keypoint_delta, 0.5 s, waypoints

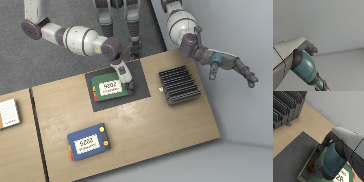R -51 1123 282, 1 100 -4, 37 -4 -93, 17, tips 24 32 133, 25 84 135, 9 55 92. L 340 665 174, -7 -56 -83, -100 -2 10, 119, tips 21 14 152, 30 -130 154, 6 -130 154. Base. Camera 1189, 1 98 19, 100 -1 0

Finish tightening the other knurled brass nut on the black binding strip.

R507501467486499492528499514t500501500i500499500m500500499 L500500500t500500500 B500500500
